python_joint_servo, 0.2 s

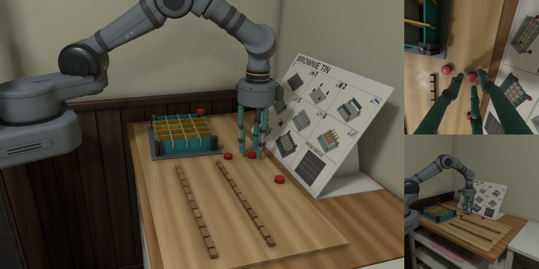R joints -13 47 50 75 -18 65 5, 585 -221 39, -1 1 -100, 84 54 0, 42. Torso joints 727. Base. Camera -9 -873 470, 50 77 -41, 84 -54 0
arm.servo_j([-0.225, 0.827, 0.880, 1.308, -0.306, 1.128, 0.094])
arm.gripper.move(0.042)
torso.move(0.727)
base.move(0.000, 0.000, 0.000)

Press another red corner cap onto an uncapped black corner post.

arm.servo_j([-0.240, 0.846, 0.895, 1.322, -0.291, 1.082, 0.105])
arm.gripper.move(0.018)
